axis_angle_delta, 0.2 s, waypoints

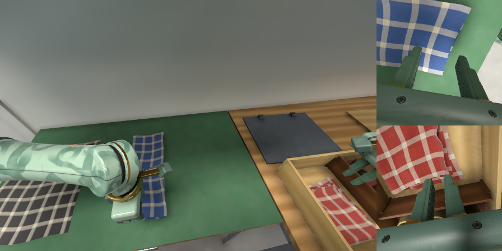R 276 -478 114, -1 0 -100, 100 -4 -1, 14. L 326 91 61, 1 0 -100, -100 1 -1, 48. Base. Head -10 46. Camera 180 -14 493, 68 -12 -72, -17 -98 0

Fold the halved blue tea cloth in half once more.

right position: -1.2 -0.8 -4.0; rotation: -0.64 -0.63 -0.44 0.1
left position: 0.0 0.0 -2.0; rotation: -0.05 -1.00 0.00 2.6
base: 0.0 0.1 0.0
head: 0.2 0.0
